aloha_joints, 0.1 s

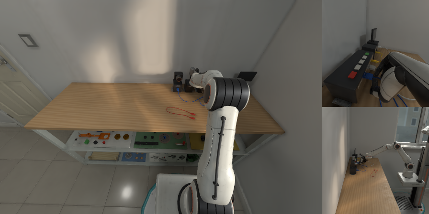R joints 6 33 87 -79 56 122, 790 -226 34, 48 -14 -87, -7 -99 12, 0, tips 24 51 155, 26 82 157, 9 61 103, -14 58 91, -30 56 83. Torso joints 365. Base. Camera 23 158 614, 70 2 -71, 3 -100 0
[0.098, 0.578, 1.524, -1.375, 0.986, 2.132, 0.00, 0.024, 0.051, 0.155, 0.026, 0.082, 0.157, 0.009, 0.061, 0.103, -0.014, 0.058, 0.091, -0.030, 0.056, 0.083, 0.365, 0.000, 0.000, 0.000]

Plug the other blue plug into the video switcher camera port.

[0.099, 0.546, 1.551, -1.370, 0.989, 2.121, 0.08, 0.025, 0.044, 0.155, 0.025, 0.089, 0.156, 0.009, 0.062, 0.106, -0.014, 0.057, 0.093, -0.030, 0.056, 0.085, 0.365, 0.000, 0.000, 0.000]
